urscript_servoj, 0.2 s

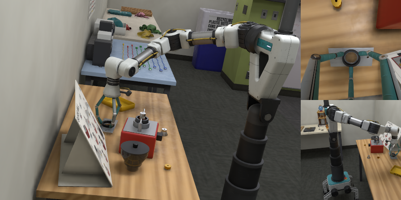R joints 73 43 -95 83 78 -72 3, 628 -286 23, 0 0 -100, 76 65 0, 54, tips 0 -32 198, 30 17 199, -29 18 199. Torso joints 405. Base. Camera 923 1397 772, -26 -91 -33, -96 23 14
servoj([1.2658, 0.7446, -1.6514, 1.4530, 1.3579, -1.2544, 0.0452])
rq_move(176)
set_thumb([0.000, -0.032, 0.198])
set_index([0.030, 0.017, 0.199])
set_middle([-0.029, 0.018, 0.199])
set_torso([0.405])
set_base([0.000, 0.000, 0.0000])

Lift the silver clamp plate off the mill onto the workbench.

servoj([1.2618, 0.7441, -1.6528, 1.4524, 1.3519, -1.2483, 0.0479])
rq_move(197)
set_thumb([0.000, -0.002, 0.189])
set_index([-0.013, -0.006, 0.182])
set_middle([0.014, -0.006, 0.181])
set_base([0.000, 0.000, 0.0002])
